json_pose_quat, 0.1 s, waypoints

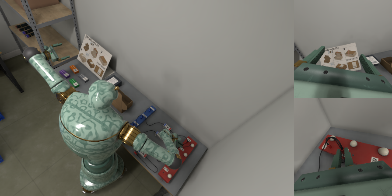R 365 -576 102, 29 -76 -58, -94 -35 0, 11. L 391 631 404, 95 -29 -7, -30 -86 -41, 110. Base. Camera -329 -389 1394, 58 18 -80, 49 -85 17
{"right": {"position": [0.365, -0.576, 0.102], "rotation": [0.261, 0.729, -0.507, 0.378], "gripper": 0.011}, "left": {"position": [0.391, 0.631, 0.404], "rotation": [0.042, -0.685, 0.258, -0.680], "gripper": 0.110}, "base": [0.000, 0.000, 0.000]}

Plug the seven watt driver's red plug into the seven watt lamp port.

{"right": {"position": [0.343, -0.584, 0.097], "rotation": [0.259, 0.730, -0.511, 0.374], "gripper": 0.000}, "left": {"rotation": [0.044, -0.684, 0.259, -0.680]}}
